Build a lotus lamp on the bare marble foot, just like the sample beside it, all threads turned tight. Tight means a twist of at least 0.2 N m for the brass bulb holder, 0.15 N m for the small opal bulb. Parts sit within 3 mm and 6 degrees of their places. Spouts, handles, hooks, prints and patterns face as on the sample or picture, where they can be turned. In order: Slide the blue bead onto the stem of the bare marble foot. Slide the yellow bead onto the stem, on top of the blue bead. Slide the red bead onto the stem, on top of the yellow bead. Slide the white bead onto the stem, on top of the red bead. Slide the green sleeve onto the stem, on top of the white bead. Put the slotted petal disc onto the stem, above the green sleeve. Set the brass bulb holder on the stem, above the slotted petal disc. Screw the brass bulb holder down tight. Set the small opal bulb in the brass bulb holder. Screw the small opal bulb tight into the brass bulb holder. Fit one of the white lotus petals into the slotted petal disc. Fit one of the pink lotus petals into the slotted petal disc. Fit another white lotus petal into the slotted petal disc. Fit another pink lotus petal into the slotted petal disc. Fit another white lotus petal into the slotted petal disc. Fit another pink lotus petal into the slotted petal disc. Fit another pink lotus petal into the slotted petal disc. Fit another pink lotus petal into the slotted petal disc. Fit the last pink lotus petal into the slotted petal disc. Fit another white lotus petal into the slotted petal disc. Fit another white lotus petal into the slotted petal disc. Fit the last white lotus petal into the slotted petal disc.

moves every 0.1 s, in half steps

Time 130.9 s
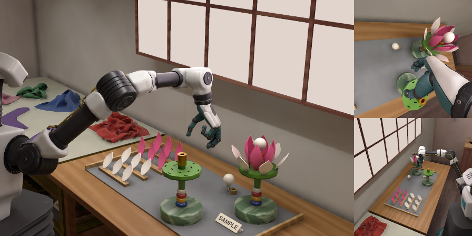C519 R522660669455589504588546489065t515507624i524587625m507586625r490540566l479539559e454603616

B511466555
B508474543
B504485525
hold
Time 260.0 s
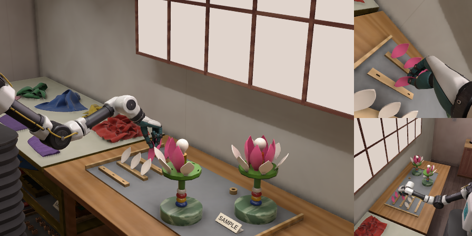C519 R475700747515598486578497562000t515539625i524553626m507554626r490540566l479539560e386669693

Rr500500497l500500498
Rt500508498i500498499m500497499l500500497
Rt501507498i500497499r500500497
hold
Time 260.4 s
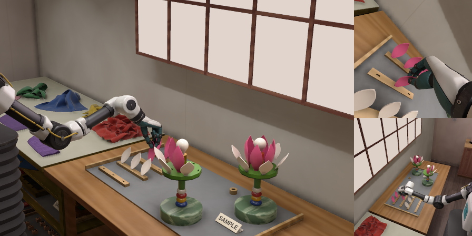C519 R475700747515598486578497562000t515541625i524554625m506554625r490540562l479539557e386669693

Rr500501498l500501498
hold
R498494500
R498482500
R500466502
R500458502
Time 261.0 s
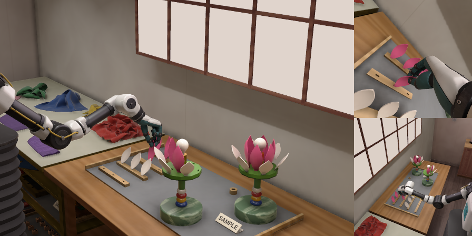C519 R476698747515598486578497562000t515541625i524554625m506554626r490541561l478540555e387669693

R498462502498500500500
R498472500
R498484500
R498494500
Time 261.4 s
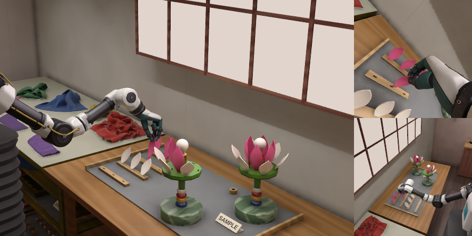C519 R476693747515598485578498562000t515541625i524554625m506554626r490541561l478540555e388667695

hold
hold
R504488486500498500500
R511478469500494500500
R525466445500490502500
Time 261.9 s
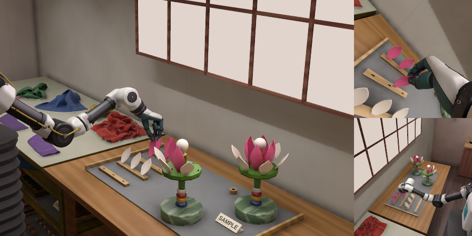C519 R477691745515598485577498564000t515541625i524554625m506554626r490541561l478540555e389667693

R532458426501486504500
R538448413501484504500
R539446407500482502500
R539444407500482502500
